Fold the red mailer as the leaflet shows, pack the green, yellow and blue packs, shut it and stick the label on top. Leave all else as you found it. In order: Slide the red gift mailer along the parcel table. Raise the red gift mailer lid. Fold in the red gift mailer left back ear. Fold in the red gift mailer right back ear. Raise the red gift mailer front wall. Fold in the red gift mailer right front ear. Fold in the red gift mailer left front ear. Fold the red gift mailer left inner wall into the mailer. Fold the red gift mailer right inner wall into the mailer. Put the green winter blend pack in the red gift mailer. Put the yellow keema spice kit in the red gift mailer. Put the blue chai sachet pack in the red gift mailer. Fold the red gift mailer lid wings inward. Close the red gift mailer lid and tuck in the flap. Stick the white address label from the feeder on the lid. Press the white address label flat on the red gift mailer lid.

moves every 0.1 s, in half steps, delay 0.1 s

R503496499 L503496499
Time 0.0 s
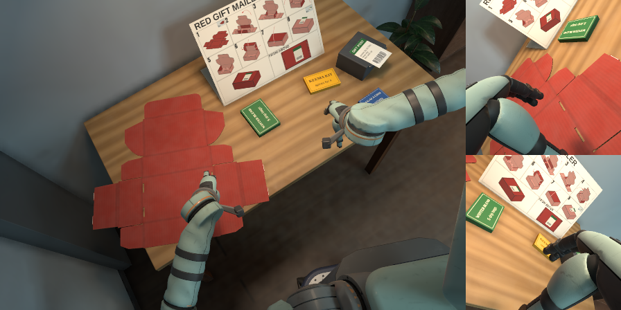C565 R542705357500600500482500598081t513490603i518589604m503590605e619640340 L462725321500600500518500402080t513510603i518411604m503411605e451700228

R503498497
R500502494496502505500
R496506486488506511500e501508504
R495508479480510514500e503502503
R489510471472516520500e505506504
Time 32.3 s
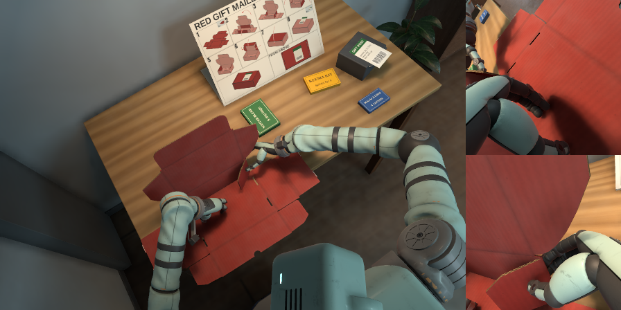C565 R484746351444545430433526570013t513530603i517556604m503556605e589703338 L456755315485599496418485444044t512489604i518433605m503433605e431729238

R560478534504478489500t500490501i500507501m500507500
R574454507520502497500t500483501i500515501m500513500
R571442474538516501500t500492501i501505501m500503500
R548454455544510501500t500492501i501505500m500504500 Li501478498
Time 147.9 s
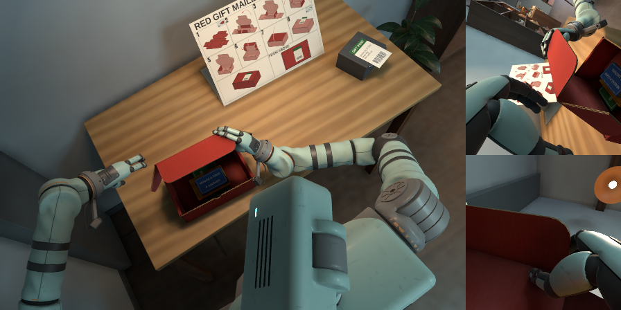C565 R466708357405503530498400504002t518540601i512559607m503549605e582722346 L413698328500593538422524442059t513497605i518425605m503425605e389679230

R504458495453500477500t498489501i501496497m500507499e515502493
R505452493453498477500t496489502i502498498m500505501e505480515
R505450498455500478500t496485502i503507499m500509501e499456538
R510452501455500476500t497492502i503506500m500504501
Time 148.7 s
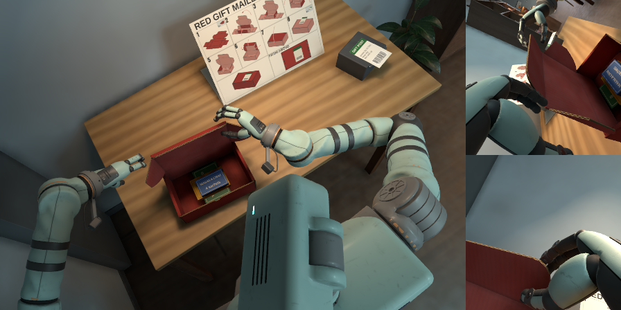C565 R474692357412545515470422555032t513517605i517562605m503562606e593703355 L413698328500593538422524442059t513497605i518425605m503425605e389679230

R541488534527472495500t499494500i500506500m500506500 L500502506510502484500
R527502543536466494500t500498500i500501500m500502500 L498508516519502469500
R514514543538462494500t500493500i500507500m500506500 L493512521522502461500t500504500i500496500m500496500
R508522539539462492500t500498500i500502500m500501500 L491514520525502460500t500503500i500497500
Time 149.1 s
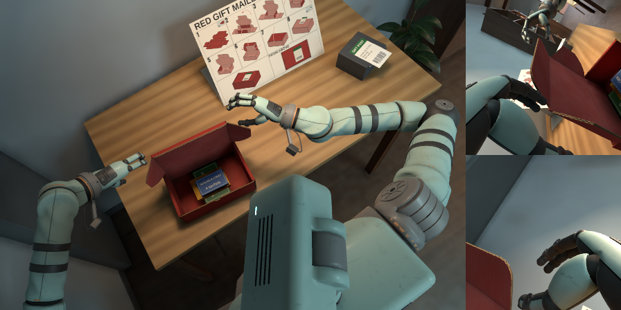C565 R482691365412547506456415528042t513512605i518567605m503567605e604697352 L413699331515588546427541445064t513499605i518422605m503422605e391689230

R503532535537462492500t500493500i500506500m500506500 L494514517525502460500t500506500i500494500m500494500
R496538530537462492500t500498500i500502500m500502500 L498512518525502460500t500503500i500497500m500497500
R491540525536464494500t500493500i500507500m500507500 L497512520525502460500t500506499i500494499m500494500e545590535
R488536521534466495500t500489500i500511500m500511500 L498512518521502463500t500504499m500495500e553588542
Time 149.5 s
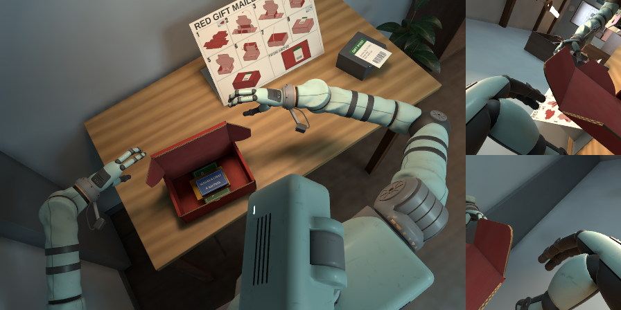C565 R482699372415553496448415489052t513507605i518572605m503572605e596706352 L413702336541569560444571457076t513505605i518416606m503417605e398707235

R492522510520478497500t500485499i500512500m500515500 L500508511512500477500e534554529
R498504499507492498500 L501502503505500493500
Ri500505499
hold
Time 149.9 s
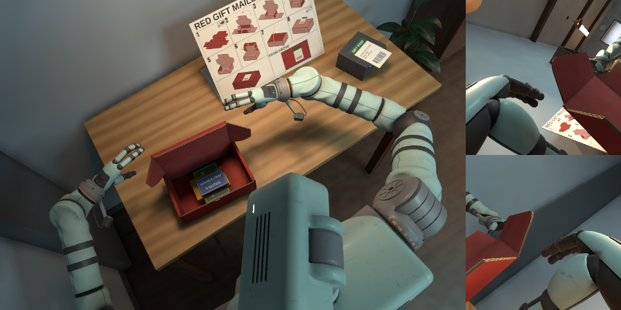C565 R480703375417555492449419472081t512492604i518585605m503587606e592707354 L412703338551557564454581464080t512509604i518413605m503412605e403714238

hold
Ri500501500
R500498500
R498498499
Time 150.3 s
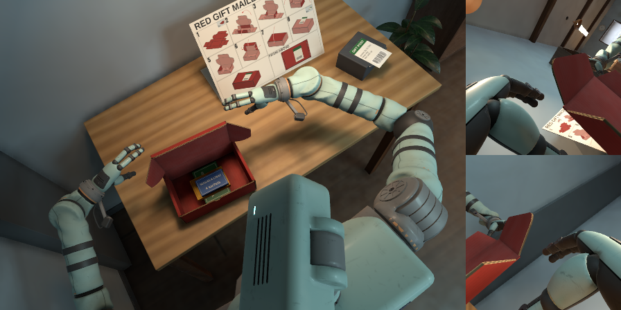C565 R480703375417555492449419472081t512491604i518588605m503587606e592707354 L412703338551558564454581463080t512509604i518413605m503412605e403714238

hold
hold
hold
R506484489489510500500t500504501i500498501
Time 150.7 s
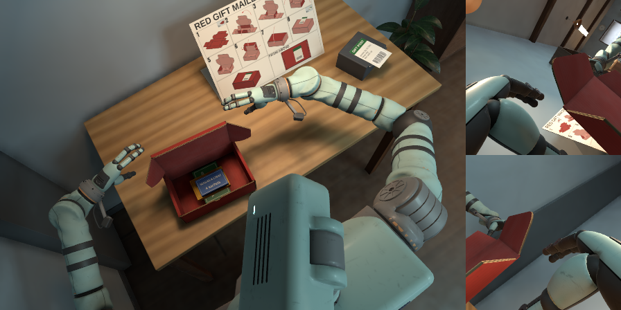C565 R480703375417555492449419472081t512491604i518588605m503587606e591707354 L412703338551558564454581463080t512509604i518413605m503412605e402714238

R510470482477522498500t500509502i500495502m501498500
R514464479473524499500t500504501i500495501m501496500 L503496497
R512464479472524501500t500504500i500497500m500496500
R510464478472524501500i500498499m500496499
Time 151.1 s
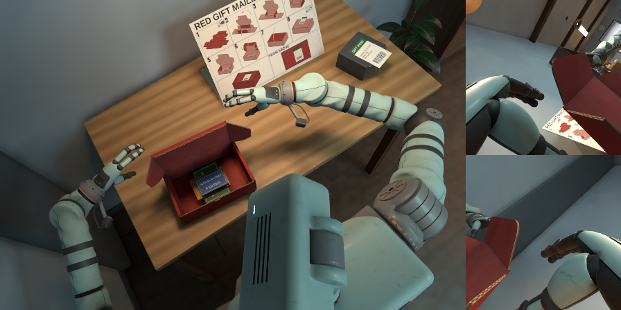C565 R482696370416554496446416501072t513498605i518582606m504583605e600701353 L413703338551558564454581464080t512509604i518413605m503412605e402714238

R507466479473524499500t500502499i500497499m500496499
R505470479475522500500t500503500i500496500m500495500
R504474478477522500500t500504500m500498500
R499478478478520501500t500512501i500492501m500495501
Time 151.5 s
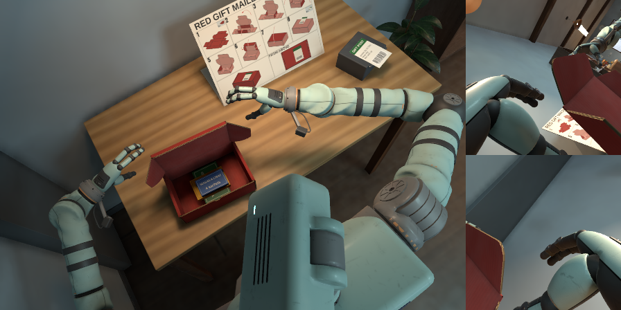C565 R483690366416554500448419526064t513502605i518578606m504579605e605686355 L413703338551558564454581463080t512509604i518413605m503412605e402714238

R497482480478520501500t500503500i500496500m500495500e493448514
R495486479479520499500t500502499i500497499m500495500
R493488478481518500500t500500499i500498499m500495500
R493490478481516500500t500503500i500496500m500495500
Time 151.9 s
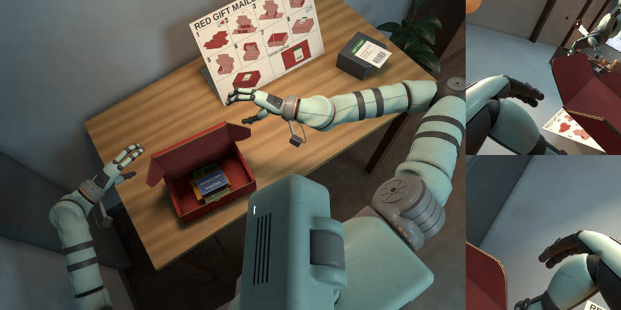C565 R481688362416554503453425546053t513506604i518572605m504572605e603678358 L413703338551558564454581463080t512509604i518413605m503412605e402714238

R491490478481516500500t500504500m500498500
R491490478482518498500t500502500m500498500
R491490478482518498500t500504500i500495500m500495500
R491492478481516500500t500504500
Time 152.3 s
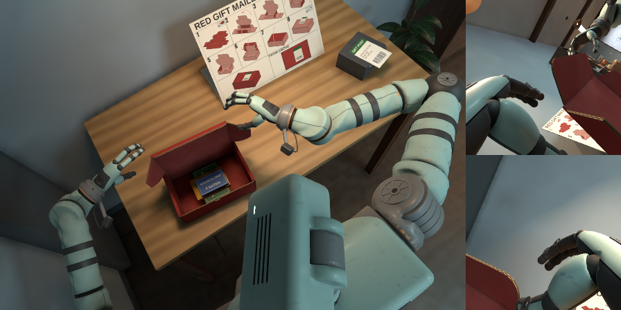C565 R479686357417556506460433562045t513510605i517567605m504568605e597678361 L413703338551558564454581463080t512509604i518413605m503412605e402714238

R489494477483516500500t500504500i500495500m500495500
R487496483485514499500t500504500i500496500m500495500
R486500486489510500500t500504500i500495500m500495500
R484504492494506500500t500504500i500496500m500495500
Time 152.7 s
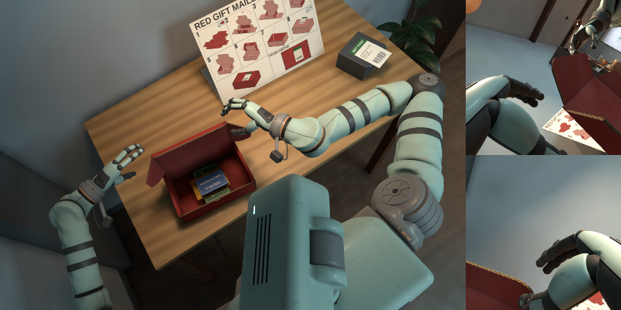C565 R476687354418556508466440572034t513515605i517562605m504562605e588682364 L412703338551558564454581463080t512509604i518413605m503412605e402714238

R484508498t500504500i500495500m500495500e475510506
R483510500t500504500i500496500m500496500e480510503
R481512500t500504500i500495500m500495500e478514501
R481512500t500505500
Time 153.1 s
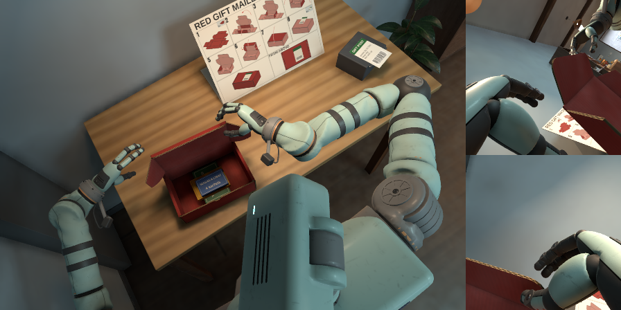C565 R471690354418557508466440573024t513520605i517556605m504556605e583685364 L412703338550558564454581463080t512509604i518413605m503412605e403714238

R481512500t500505500i500495500m500495500
R482512502t500505500
R483510500t500505500i500495500m500496500
R490504499t500505500
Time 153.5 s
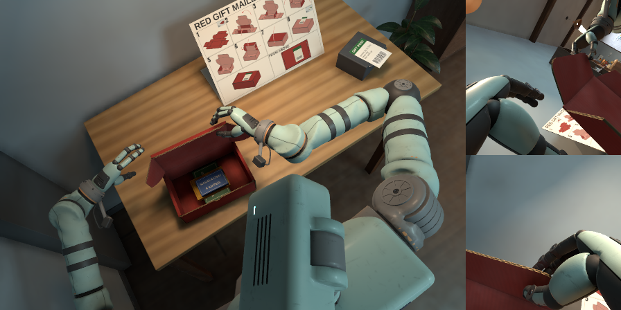C565 R467693355418557508466440573013t513526605i517551606m504551605e579688365 L412703338551558564454581463080t512509604i518413605m503412605e403714238

Rt500503499i500498499
Rt500509497i500493498m500496499
Rt500503500i500498500m500497500
Rt500503500i500498500m500499500
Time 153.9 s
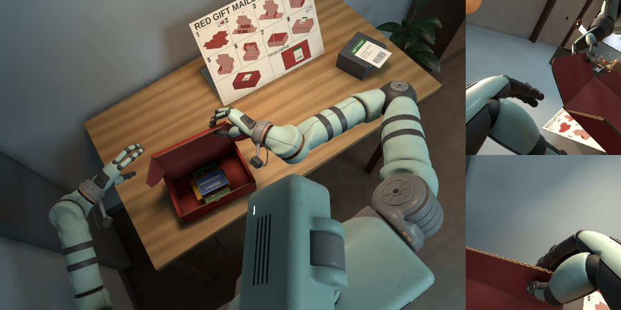C565 R467693355418557508466440573003t513532603i517546604m504548605e578689365 L413703338551558564454581463080t512509604i518413605m503412605e403714238

Rt501509497i500495498m500497499
Rt502518493i499488495m500494497
Rm500494497
Ri499488495
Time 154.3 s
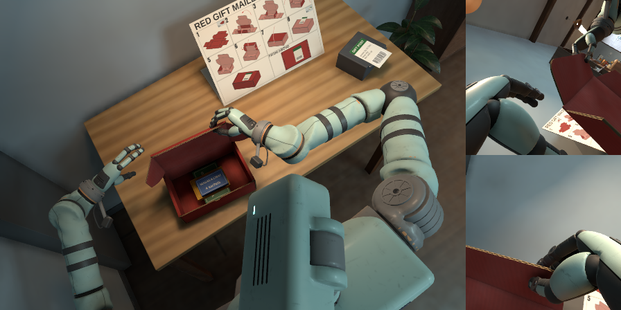C565 R467693355418557508466440573000t513535603i516545604m503546604e578689365 L412703338551558564454581463080t512509604i518413605m503412605e403714238

Rt502515493m500495498
R503498499
Rt502516493i501488495
hold
R503500497504500501500
R508510488522500510500
R512522479540500520500e511556481
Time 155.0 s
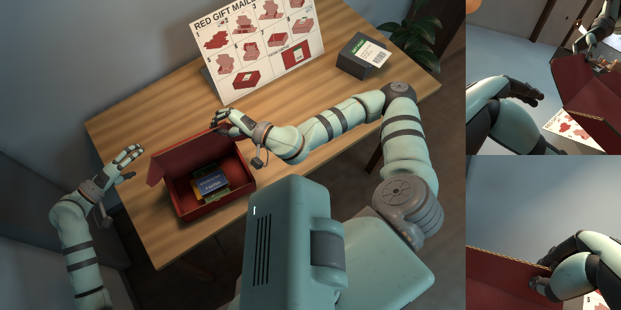C565 R467693354416553512468434568000t514535603i518545605m503546604e579692364 L412703338551558564454581463080t512509604i518413605m503412605e403714238

R512530477549500524500e511564476
R511536481551500524500e511560474
R507542487551500524500e507554475
R505544493551500524500t500511496i499490496e502544477
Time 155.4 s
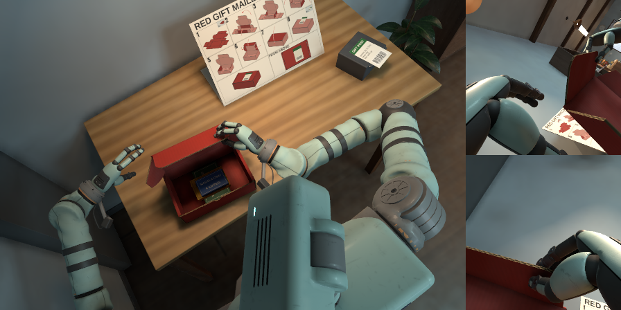C565 R469700350408526530485407533000t513535603i518545605m503547605e581704358 L412703338551558564454581463080t512509604i518413605m503412605e403714238

R503548497551500524500t500504499i500497499m500498499e493536483
R499548502549500524500t501500500i500501500m500499500e483530488
R496550511542498519500i501500500
R493546514533498514500t501501499i500499500
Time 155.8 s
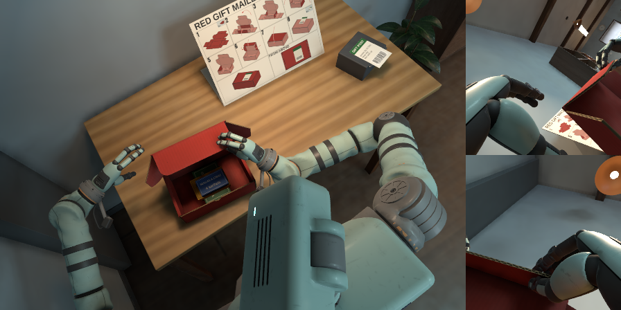C565 R469710352406499534501400499004t513534604i518547605m503553607e578711355 L413703338551558564454581463080t512509604i518413605m503412605e403714238

R495530509518498509500
R497512503506500502500i499498499m500492497
Rm501489496
Rt501503499i499497499m501487495
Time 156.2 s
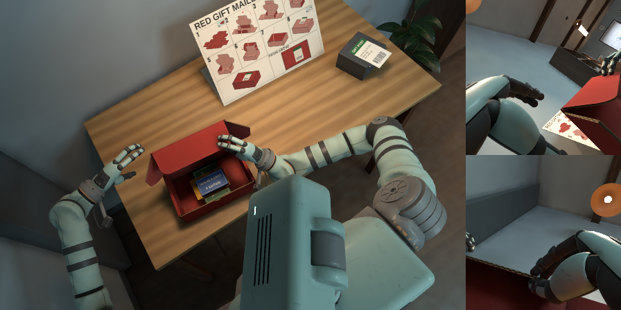C565 R468712353406494534504400493006t513533603i518547605m503555608e576713354 L413703338551558564454581464080t512509604i518413605m503412605e403714238

R501498498495500496500t501498501i500498500m501490496
R501476496477500488500t500496501i500501500m501493497
R505452493458498481500t500496501i500503500m500495497
R507444492449498476500t500491500i500510500m500504498e526470511
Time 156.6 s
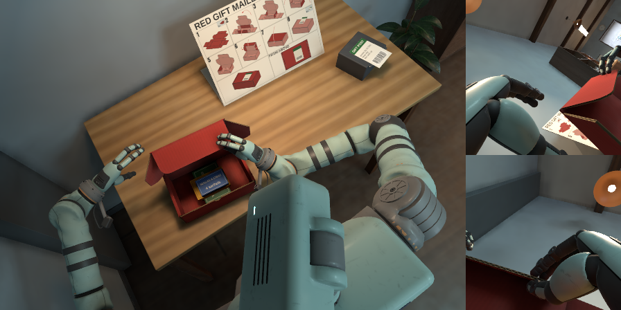C565 R468707352406507534496401510007t513530604i518548605m504552606e580711355 L412703338551558564454581463080t512509604i518413605m503412605e403714238

R508446494447500475500t500497500i500504500m500500499e518464515
R513448498451500476500t500493500i500507500m500506500e516462516
R522450497455500478500t500497500i500503500m500502500e519456517
R545454493469498485500t500492500i500508500m500507500e538448511
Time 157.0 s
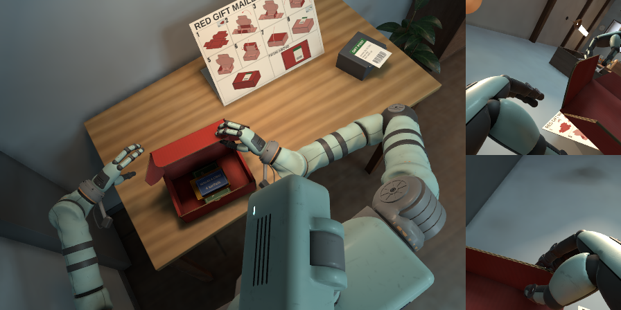C565 R471697351410536525479413545021t512523604i518556605m503557605e584702359 L412703338551558564454581463080t512509604i518413605m503412605e403714238

R562460492488496487500t500498500i500502500m500502500
R557472512505486479500t500493500i500506500m500506500
R542484532518474466500t500498500i500502500m500502500
R530492542524470462500t500493500i500507500m500507500
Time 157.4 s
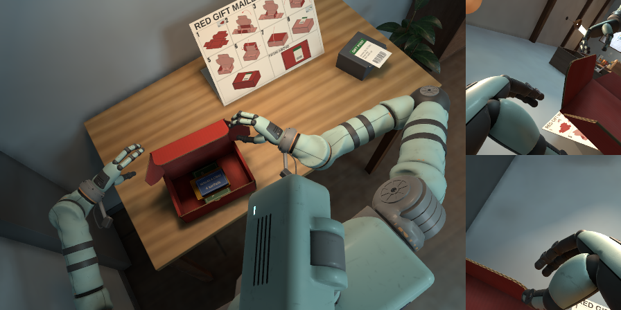C565 R484692355417554515455419538032t512517604i518562605m503562605e600681359 L413703338551558564454581464080t512509604i518413605m503412605e403714238

R523498544527468465500t500498500i500502500m500502500
R515506541530462475500t500493500i500507500m500506500
R506514536531458483500t500498500i500502500m500501500
R498526529529458495500t500493500i500507500m500506500
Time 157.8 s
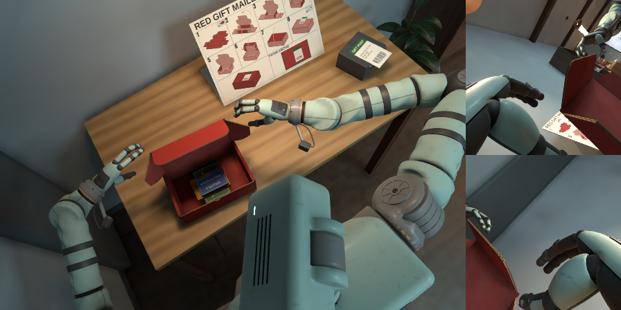C565 R486694362424564508436423507042t512512604i518567605m503567605e607672356 L412703338551558564454581463080t512509604i518413605m503412605e403714238

R493534525525462507500t501489500i500510500m500511500e477690475
R496538530523464514500t501496500i500504500m500504500e452682466 L505498493504506501500
R491536526525460519500t500494500i500505500m500506500e428636475 L510500482509516503500e513516517
R488528515521466518500t500491500i500509500m500509500e434580488 L511500481509518503500e516518521
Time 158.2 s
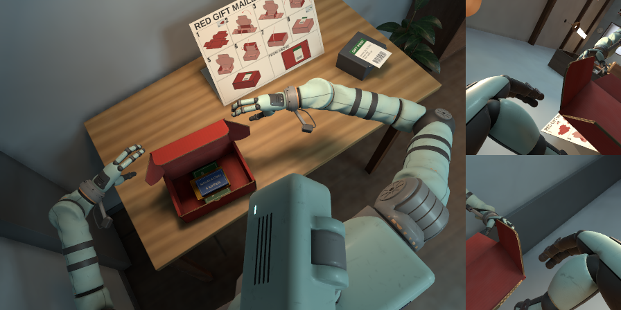C565 R484702369418557496446420474057t513505604i518574605m503574605e598708350 L414703337553556563451581469080t512509604i518413605m503412605e404715239

R492510504t500486500i500513500m500514500 L506500489506510502500
R499498497504496501500
Rt500495499
Ri500501500
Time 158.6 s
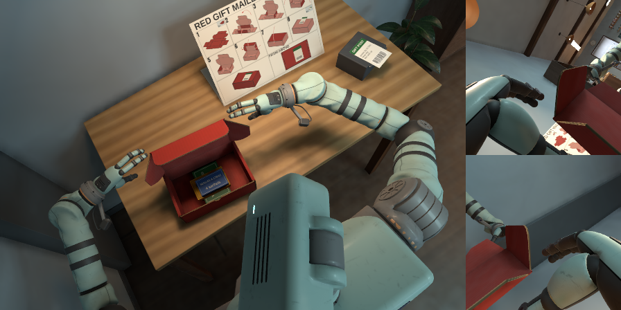C565 R483704369416554493451419466081t513492604i518587605m503588605e594712350 L414704335556555562449582473080t512509604i518413605m503412605e405716240

hold
R499498497 L504498499
R487498489499502496500 L518500504497498503500e508508507
R475500481499504491500 L531502509494498506500e513516511
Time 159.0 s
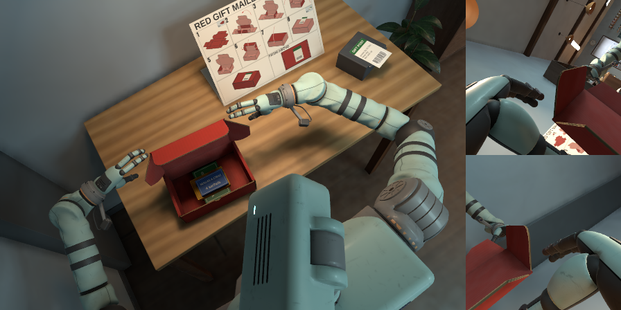C565 R481704368417556493449421467081t512491604i518587605m503588605e593711350 L417704336554557562448580471080t512509604i518413605m503412605e406717240

R473502476500506489500 L537502511492496506500e511512510
R473502476497508490500 L537502511492496506500
R477500475491516490500 L534500506489492500500
R484500473484522490500 L530500500489486496500
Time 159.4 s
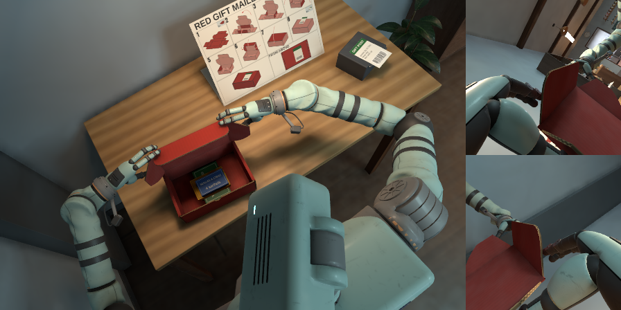C565 R476705364421561497441423474081t512491604i518587605m503588605e593706354 L423705338550562560447577464080t512509604i518413605m503412605e407719240

R487498472483520494500 L527498497491486495500
R486498474484516497500 L527498495494490494500
R483498475490510499500 L527500497
R483500475496506501500t502502501 L523502500498500499500t501498501
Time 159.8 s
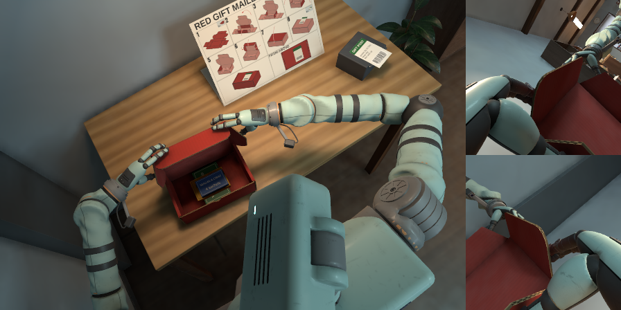C565 R472706359423564500437423490081t511489603i518587605m503588605e593692359 L429706338548564560453577456080t512511603i518413605m503412605e408721237

R483500477501500498500 L523502500499504504500t502497501
R485502478505494493500t503504502 L525504496500508511500
R488506474510490489500 L525506494498510516500t502496501
R491508471515486486500t503505502 L523508489500514519500t503497501
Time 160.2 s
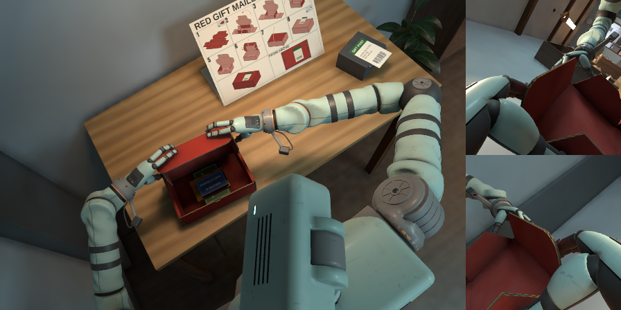C565 R469707354426567500433427485081t512490603i518587605m503588605e589682364 L434707337546568557445572458080t511510603i518413605m503412605e407720237

R501512468518482491500 L522512480505518517500
R511518463517480500500t501503501i500499500 L521516471511518512500t503496501
R515524463516480503500t499506502i500496501m500498500 L522522467513520511500
R515526465516480503500t499507502i500495502e510592472 L519524469514520509500
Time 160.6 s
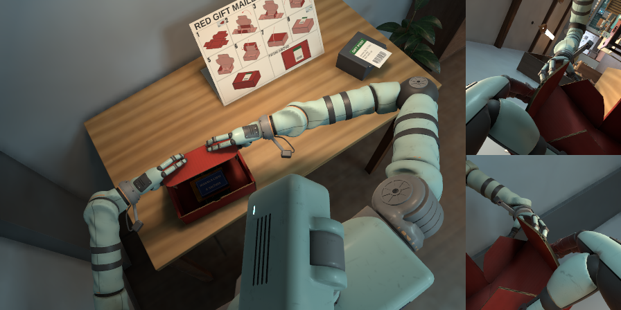C565 R471712347428569499435432467081t513490603i517588605m503588605e589688362 L438712332546570555432568471080t513510603i518412604m503412605e408721236

R513526469516480503500t500507502i501494502m500497500 L517526470512520508500i500501501
R514528471516480503500t500505501i501495501 L514530471512520508500t502495501
R514532471516480503500t500503501i501497501m500499500 L514532473511520510500
R513534475516482503500t500502500i501499500 L511532474511520512500t501496501
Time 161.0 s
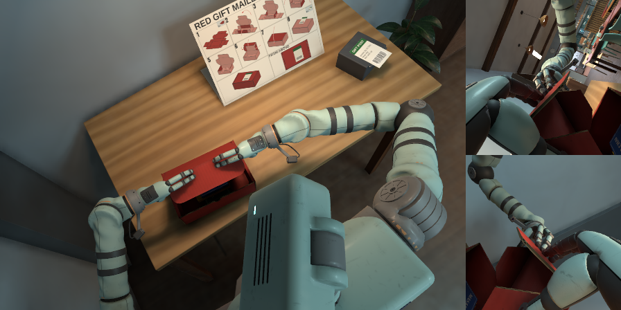C565 R474718341427568496443436449080t512492604i518584606m503586605e591702356 L441718326549568555424564487080t514509603i518413605m503412605e410724233

R514536479517482500500i500501499 L509534475511518512500t500496500
R517536483518482496500t501501500 L506534477509518516500
R515532486524484492500i500502499 L503532480508518524500
R514528490531486485500m500499500 L500528483508516532500t499497500m500502500
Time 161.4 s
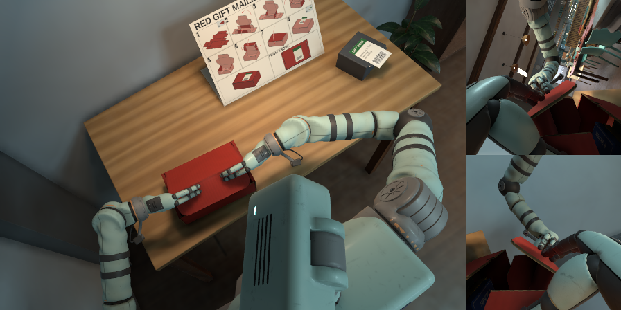C565 R477727337430571499449449431081t513490603i518584606m503588605e591705355 L442727320545571553414551505080t515506603i518414605m503410605e411725232

R512522489537486479500t500502501 L499522485509512541500t498498500
R511518493540488478500 L500516487507510545500
R508508496526494486500t500499500i500504498m501500500 L501508492505506529500t498499501m501503501
Rt500499500i500505499 Lt498499500m501503501
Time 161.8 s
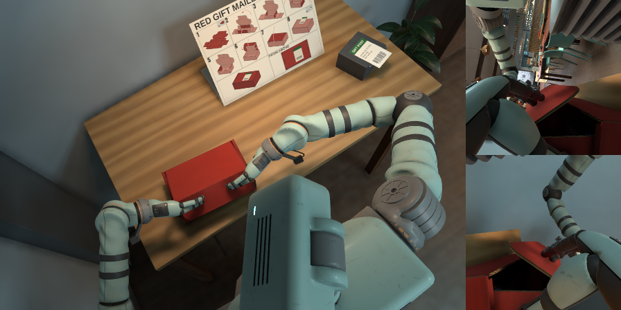C565 R479731336438578511449471419081t513492604i518583606m503588605e588693361 L441731318530578555405529512080t514505603i518414605m503411605e408722231

Ri500506498 Lt498500501m501503501
Ri500503499m500500501 Lt499501501m500503501
Lm500503501
Lt500502499
